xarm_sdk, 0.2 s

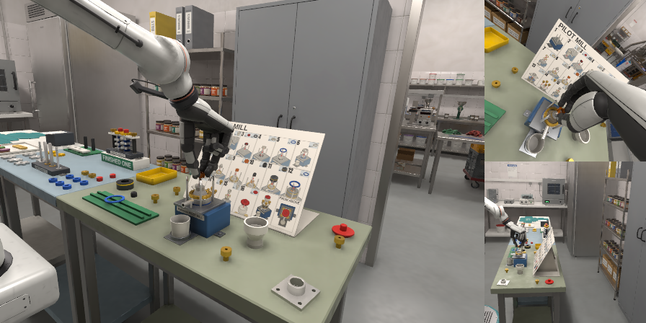R 522 -147 166, 1 0 -100, 100 1 1, 12, tips 22 49 176, 34 85 178, 9 79 178, -15 61 79, -31 60 72. Base. Camera 3 -631 371, 80 55 -25, 57 -82 5
arm.set_servo_cartesian([522.5, -147.4, 166.2, 179.5, -0.3, 90.5])
arm.set_gripper_position(73)
arm.move_thumb(21.7, 48.8, 176.5)
arm.move_index(33.5, 84.6, 177.7)
arm.move_middle(8.6, 79.2, 178.0)
arm.move_ring(-14.5, 61.3, 79.1)
arm.move_little(-31.3, 59.6, 72.2)
base.move(0.0, 0.0, 0.0)

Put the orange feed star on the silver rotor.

arm.set_servo_cartesian([522.4, -146.6, 152.7, 179.5, -0.2, 90.5])
arm.set_gripper_position(3)
arm.move_thumb(23.2, 56.9, 174.4)
arm.move_index(32.4, 78.1, 175.7)
arm.move_middle(8.6, 78.0, 177.6)
arm.move_ring(-14.4, 61.0, 78.9)
arm.move_little(-30.6, 59.5, 72.3)
base.move(0.0, -0.1, 0.0)
